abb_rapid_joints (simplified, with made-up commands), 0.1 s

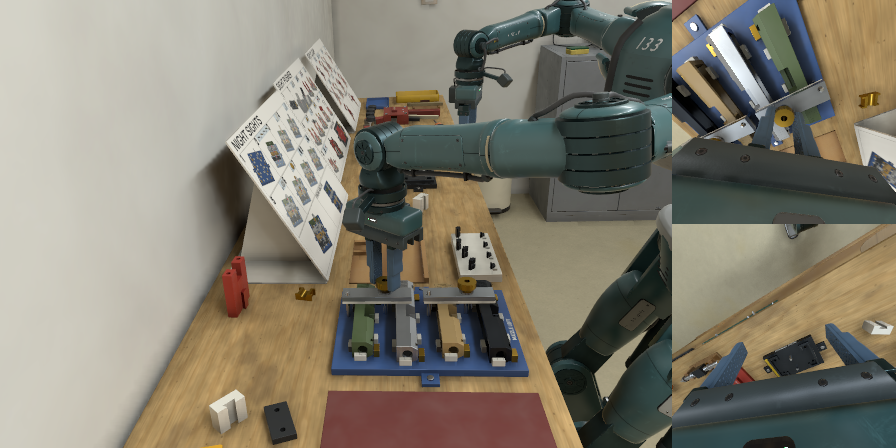R joints 115 71 -118 117 -85 83 -129, 390 -330 124, 0 0 -100, 15 99 0, 110. L joints 93 52 -102 89 -88 80 94, 505 299 71, 0 0 -100, 84 -54 0, 25. Torso joints 413. Base. Camera 387 1065 510, 22 -89 -41, -98 -21 -6
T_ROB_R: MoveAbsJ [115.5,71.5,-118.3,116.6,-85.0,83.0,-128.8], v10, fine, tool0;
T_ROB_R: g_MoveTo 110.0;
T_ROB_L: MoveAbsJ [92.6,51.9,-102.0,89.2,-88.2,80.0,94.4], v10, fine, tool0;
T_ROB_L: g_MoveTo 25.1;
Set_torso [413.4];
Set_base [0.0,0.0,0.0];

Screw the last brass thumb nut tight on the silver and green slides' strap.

T_ROB_R: MoveAbsJ [114.9,71.6,-117.4,116.5,-84.9,83.5,-128.8], v40, fine, tool0;
T_ROB_L: MoveAbsJ [92.0,51.9,-101.0,88.9,-88.5,80.5,65.8], v40, fine, tool0;
T_ROB_L: g_MoveTo 0.0;
Set_torso [411.5];
Set_base [0.0,0.2,0.0];
